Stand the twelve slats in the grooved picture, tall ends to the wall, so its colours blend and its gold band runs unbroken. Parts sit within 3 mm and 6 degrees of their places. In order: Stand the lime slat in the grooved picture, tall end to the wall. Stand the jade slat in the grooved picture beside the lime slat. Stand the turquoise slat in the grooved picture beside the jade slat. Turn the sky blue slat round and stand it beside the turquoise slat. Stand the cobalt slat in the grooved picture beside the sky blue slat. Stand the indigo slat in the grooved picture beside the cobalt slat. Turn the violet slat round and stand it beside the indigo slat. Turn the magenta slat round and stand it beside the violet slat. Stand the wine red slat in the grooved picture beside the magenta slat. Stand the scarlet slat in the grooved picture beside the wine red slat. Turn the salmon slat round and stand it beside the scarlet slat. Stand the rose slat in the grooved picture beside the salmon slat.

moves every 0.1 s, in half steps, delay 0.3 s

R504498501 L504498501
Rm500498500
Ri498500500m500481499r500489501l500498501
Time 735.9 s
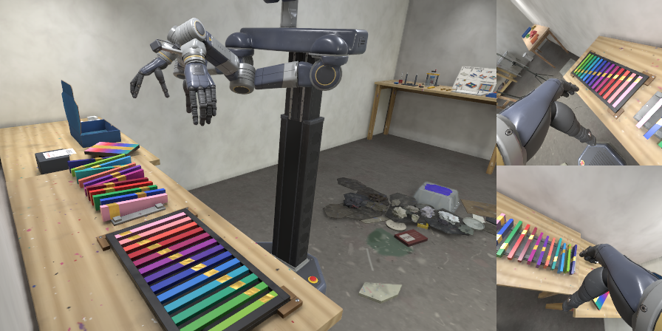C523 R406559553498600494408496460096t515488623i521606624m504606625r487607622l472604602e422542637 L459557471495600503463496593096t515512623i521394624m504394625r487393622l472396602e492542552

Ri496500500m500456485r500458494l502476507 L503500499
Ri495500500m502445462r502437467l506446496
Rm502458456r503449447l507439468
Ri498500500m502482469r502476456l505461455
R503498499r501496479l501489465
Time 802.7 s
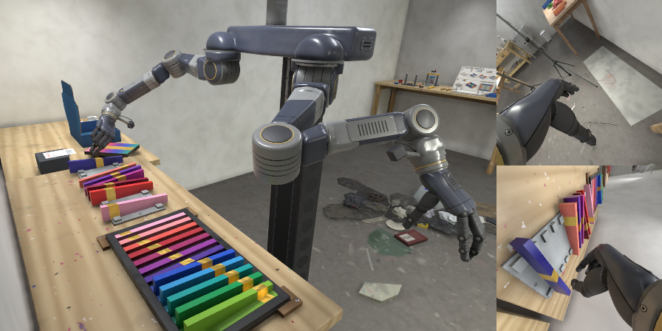C523 R348614542445569454564499423008t515531624i515563625m507544574r490540566l479539559e421537593 L595597386494600501440496580096t515512623i521394624m504394625r487393622l472396602e512555391

hold
R502500501
hold
hold
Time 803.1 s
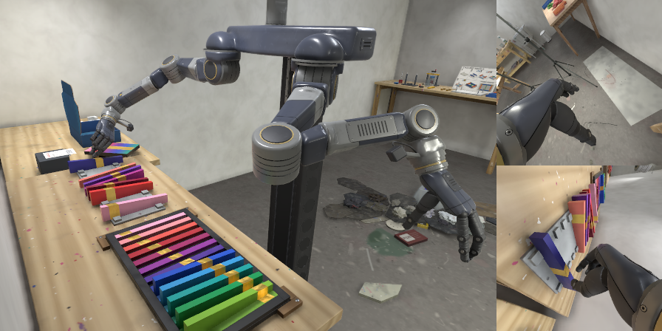C523 R347617543445569454564500423008t515531624i515563625m507544574r490540566l479539559e421539592 L595597386494600501440496580096t515512623i521394624m504394625r487393622l472396602e512555391

hold
hold
hold
R504496497
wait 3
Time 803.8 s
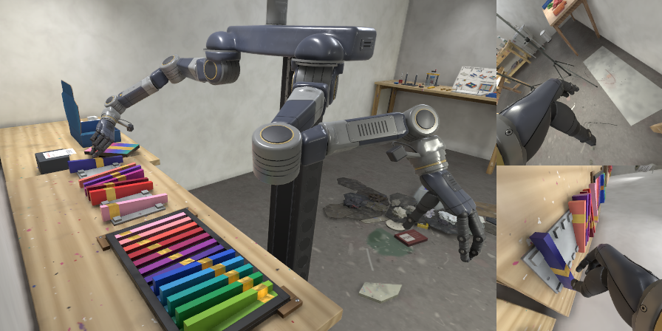C523 R347617543444569454563500423008t515531624i515563625m507544574r490540566l479539559e421539592 L595597386494600501440496580096t515512623i521394624m504394625r487393622l472396602e512555391

R502508501
R502518501501500503500
R502524501
R502524501
R503518499
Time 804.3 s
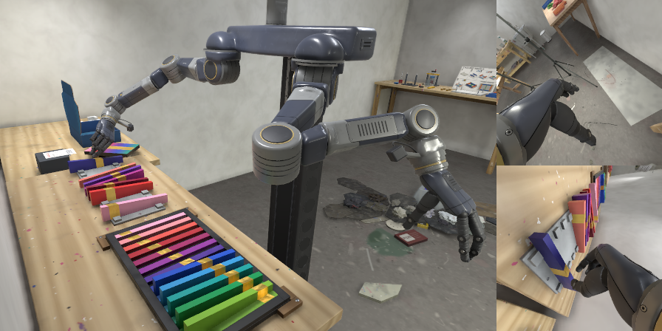C523 R347618543444569454563500423008t515531624i515563625m507544574r490540566l479539559e421541591 L595597386494600501440496580096t515512623i521394624m504394625r487393622l472396602e512555391

R502508501
R502502501
hold
hold
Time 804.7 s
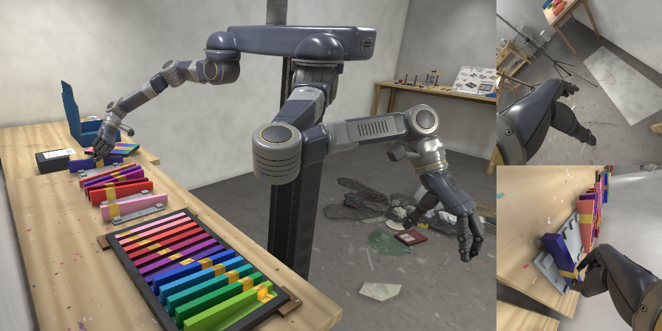C523 R347622543444569454563501423008t515531624i515563625m507544574r490540566l479539559e420543590 L595597386494600501440496580096t515512623i521394624m504394625r487393622l472396602e512555391

Rt500504500i500496500
Ri501495500
Rt501504500i501495500
Rt501500500i500498500
Rt501504499i501496499
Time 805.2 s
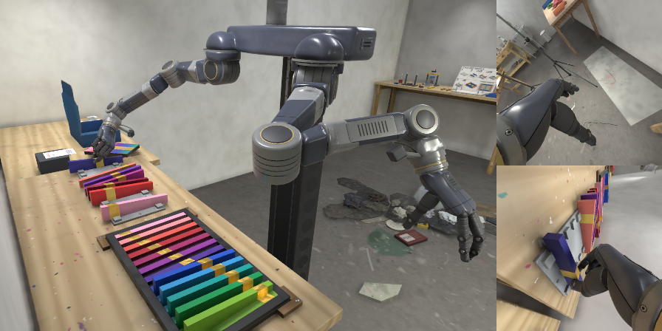C523 R347623543444569454563501423005t515532624i515561626m507544574r490540566l479539559e420544590 L595597386494600501440496580096t515512623i521394624m504394625r487393622l472396602e512555391

Rt501509497i501492497m500500497r500500497l500500498
Rt501512496i502489496
R502488501m500500497r500500497l501500497
R503472499m500500497r500500497l501501497
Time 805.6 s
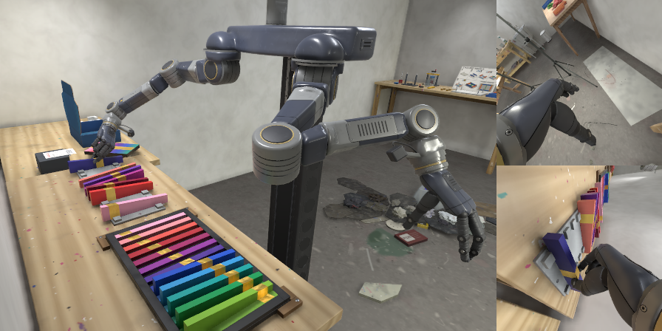C523 R347623543444569454563501423003t515534624i516559625m507544573r490540565l479539559e420544590 L595597386494600501440496580096t515512623i521394624m504394625r487393622l472396602e512555391

R502444501i501489496m500500497
R503426499m500500497r500500497l500500498
R508432493m500500497r500500497l500500498
R515452479
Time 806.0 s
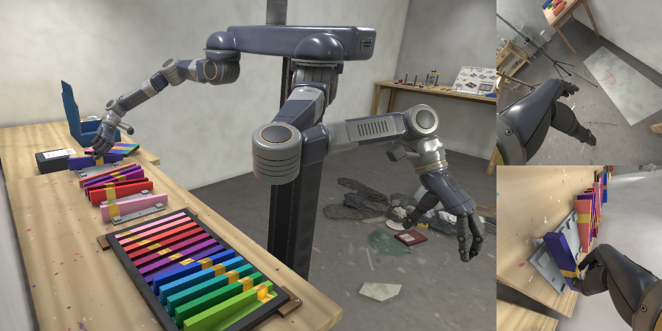C523 R347619542444569454563501423002t515535624i516559625m507544570r490540562l479540556e421542591 L595597386494600501440496580096t515512623i521394624m504394625r487393622l472396602e512555391

R529474452m500500497r500501497l500501498
R546492422e504474504
R561498397m500500497l500501498e504474502
R571498381e499480497
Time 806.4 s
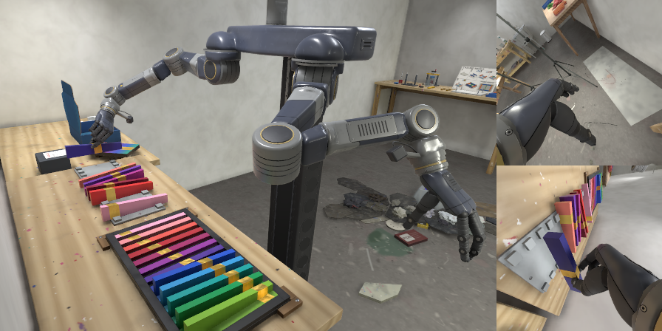C523 R349606539444569455563501423002t515534624i516558625m507544567r490540559l479540553e423532595 L595597386494600501440496580096t515512623i521394624m504394625r487393622l472396602e512555391

R576498377m500501498r500501499l500501499e487486487
R579498376498500499500
R580498377
R581498380t500511497r499502499
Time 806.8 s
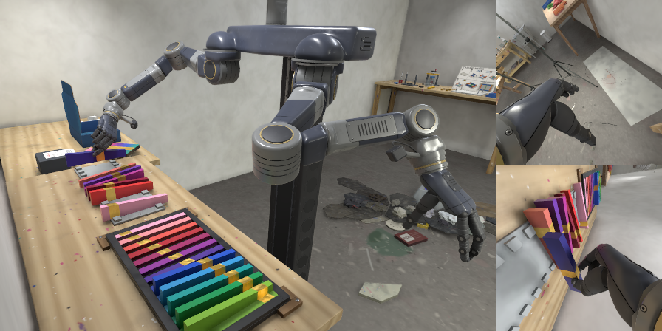C523 R365606512444569455563501423002t515534624i516558625m507544563r490541557l478541551e423525594 L595597386494600501440496580096t515512623i521394624m504394625r487393622l472396602e512555391

R582498382
R586498384
R589498386
R590498389
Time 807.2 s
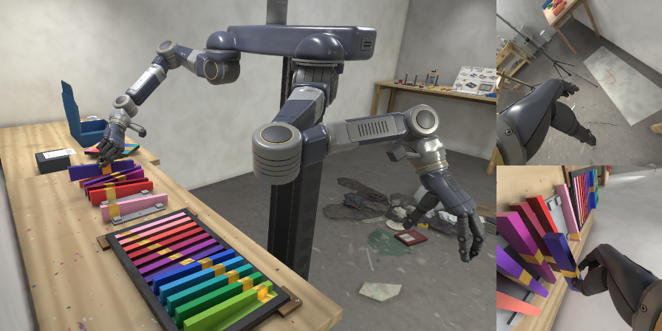C523 R380606488444569455563500422003t515534624i516558625m507545563r490543556l478542551e418525589 L595597386494600501440496580096t515512623i521394624m504394625r487393622l472396602e512555391

R592498390
R593498392
R596498394
R599498398
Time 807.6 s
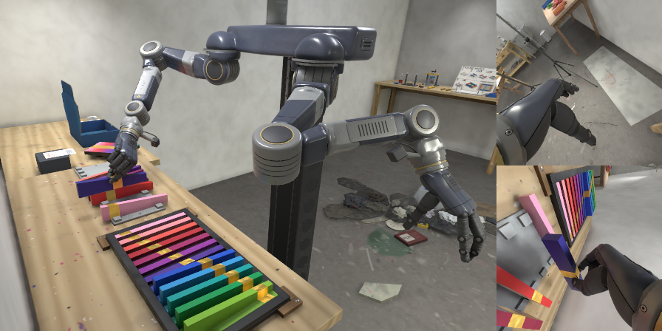C523 R402606459444569455563500423002t515534624i516558625m507545563r490543556l478542551e404527566 L595597386494600501440496580096t515512623i521394624m504394625r487393622l472396602e512555391

R601498399
R604498400e507520353
R608498402
R607498404
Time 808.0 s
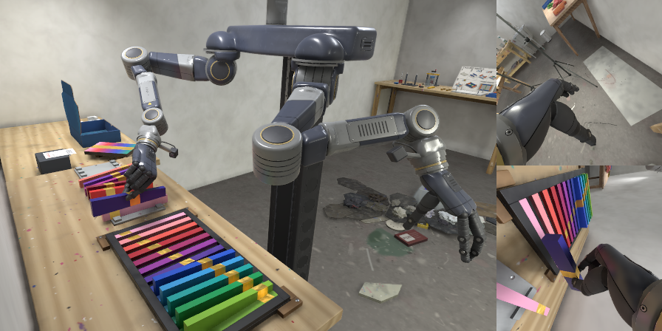C523 R421606438444569455563500422002t515534624i516558625m507545563r490543556l478542551e399531544 L595597386494600501440496580096t515512623i521394624m504394625r487393622l472396602e512555391

R609498405e554520366
R609500409e565512376
R598506422
R580518435
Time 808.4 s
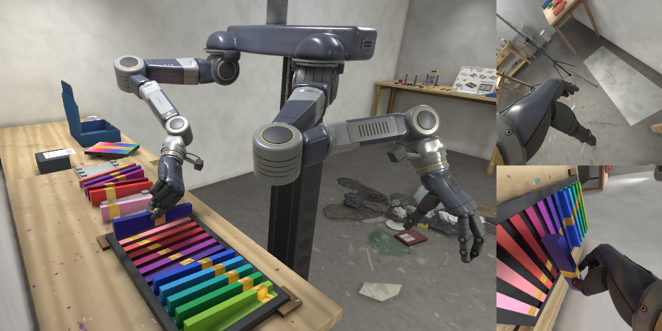C523 R445606416444569455563501422002t515534624i516558625m507545563r490543556l478542551e404536512 L595597386494600501440496580096t515512623i521394624m504394625r487393622l472396602e512555391

R552538459
R525550481e529540479
R507540495498498499500e516526490
R502522501e505514498
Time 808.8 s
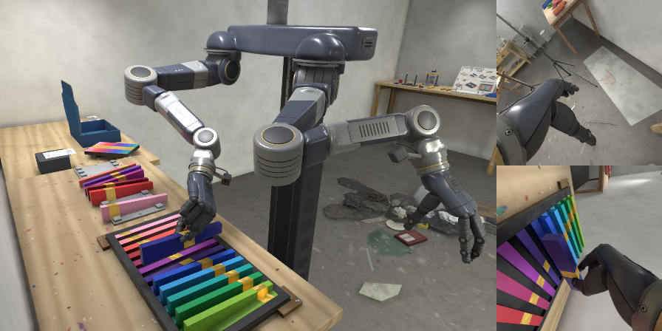C523 R465610399444569455563501422002t515534624i516558625m507545563r490543556l478542551e419541489 L595597386494600501440496580096t515512623i521394624m504394625r487393622l472396602e512555391

R500508504e502510501
R500504504
hold
R499500502
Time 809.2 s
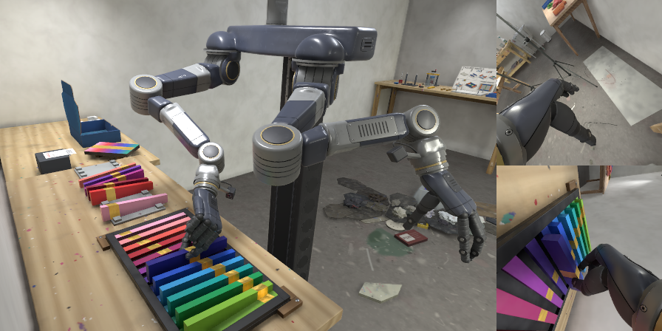C523 R466618397444569454563500423002t515534624i516558625m507545563r490543556l478542551e423547486 L595597386494600501440496580096t515512623i521394624m504394625r487393622l472396602e512555391

hold
hold
hold
Rt502511497i502490497
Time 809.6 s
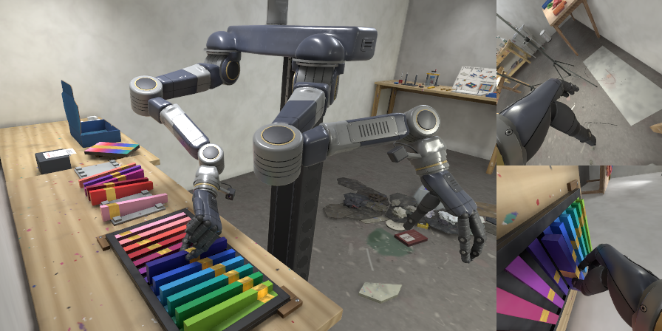C523 R466618397444569454563500423002t515534624i516558625m507545563r490543556l478542551e423548486 L595597386494600501440496580096t515512623i521394624m504394625r487393622l472396602e512555391

hold
R500498504
hold
R500498504
hold
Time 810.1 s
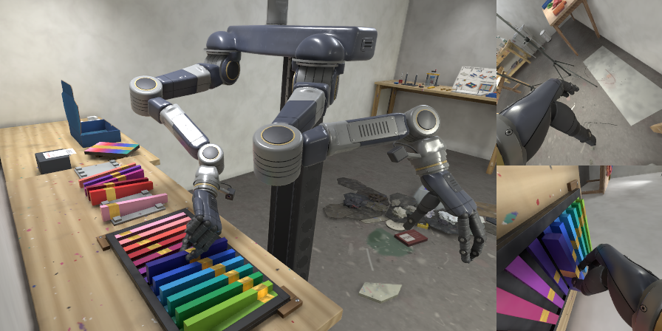C523 R466618397444569454563500423002t515535624i516559625m507545563r490543556l478542551e423548486 L595597386494600501440496580096t515512623i521394624m504394625r487393622l472396602e512555391

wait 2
R498500504496500498500
R498500504492502494500
R500502504
R500504504498500499500
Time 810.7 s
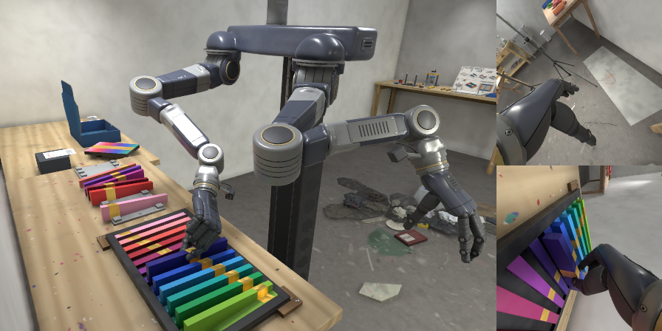C523 R466618398444569454563499423002t515535624i516559626m507545563r490543556l478542551e422549487 L595597386494600501440496580096t515512623i521394624m504394625r487393622l472396602e512555391

R501506503
R501510503
R501510503
R501510503
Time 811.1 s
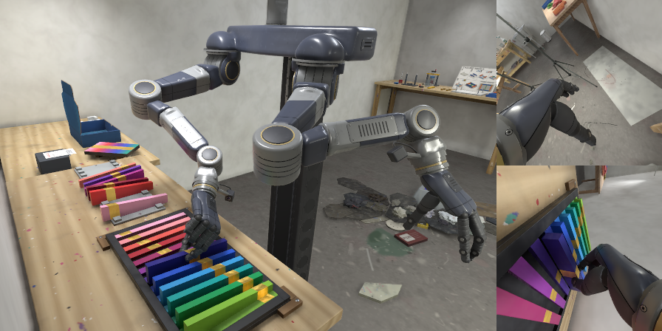C523 R466619398446569452563496422002t515535624i516559626m507545563r490543556l478542551e422551488 L595597386494600501440496580096t515512623i521394624m504394625r487393622l472396602e512555391

R501506503
hold
hold
hold
